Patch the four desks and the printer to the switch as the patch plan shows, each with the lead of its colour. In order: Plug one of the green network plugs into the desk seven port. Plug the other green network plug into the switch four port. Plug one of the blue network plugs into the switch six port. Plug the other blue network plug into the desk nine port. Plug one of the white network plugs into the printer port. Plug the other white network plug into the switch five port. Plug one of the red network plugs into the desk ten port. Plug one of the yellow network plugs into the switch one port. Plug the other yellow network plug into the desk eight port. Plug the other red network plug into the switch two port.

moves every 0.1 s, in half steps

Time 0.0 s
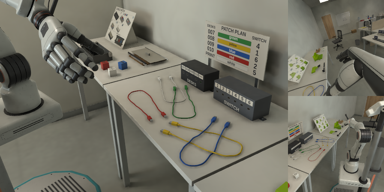C528 R460570439576565499500498400136t521485675i530648677m506649678r482650673l460647646e326519534

hold
B504498495
B514492481
R504500502 B528484464
B539477450
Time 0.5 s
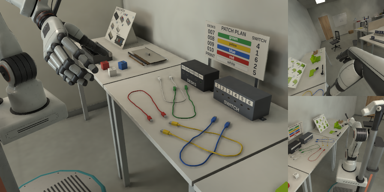C528 R464569433576565493493498400136t521484675i530648677m506649678r482650673l460647646e334519537

B546473441
B548471437
B545472440
B537477450
B526485465
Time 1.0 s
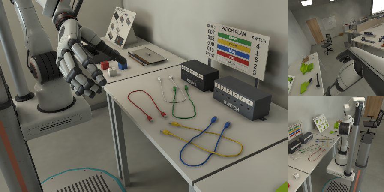C528 R475570414572565478472498404136t521484675i530648677m506649678r482650673l460647646e369519542

B512493483
hold
hold
hold
hold
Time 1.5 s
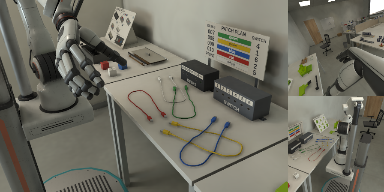C528 R474570412572565476471498404136t521484675i530649677m506649678r482650673l460647646e374519543

E501500
E513500
E537499
E560498
E566498
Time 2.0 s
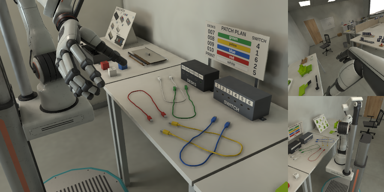C528 R475570412572565476471498404136t521484675i530649677m506649678r482650673l460647646e374519543

E550498
hold
hold
hold
hold
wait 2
